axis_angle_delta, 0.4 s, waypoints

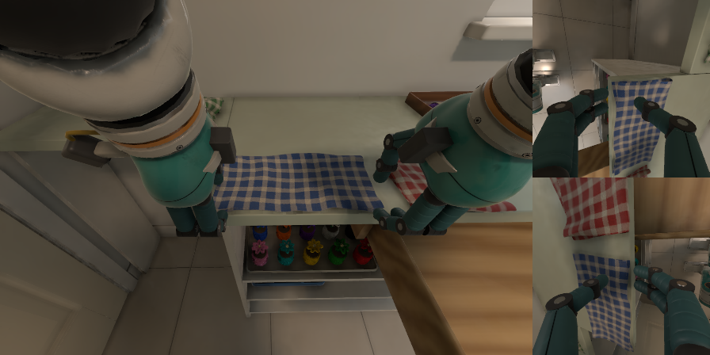R 366 -159 847, 40 -1 -92, -92 0 -40, 35, tips 0 -27 145, 12 25 147, -12 26 147. L 363 69 846, 37 1 -93, 93 0 37, 35, tips 0 27 146, 12 -25 146, -12 -26 146. Base. Head 0 44. Camera 190 0 1045, 72 0 -69, 0 -100 0

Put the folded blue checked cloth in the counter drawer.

right position: 0.0 0.1 2.6; rotation: 0.00 1.00 0.00 4.5; gripper: 4.0; thumb: 0.0 -0.2 0.0; index: 0.0 0.3 0.0; middle: 0.0 0.3 0.0
left position: 0.0 0.0 2.7; rotation: -0.05 1.00 -0.01 4.3; gripper: 4.0; thumb: 0.0 0.3 0.0; index: 0.0 -0.2 0.0; middle: 0.0 -0.1 0.0
base: 0.0 0.0 0.0
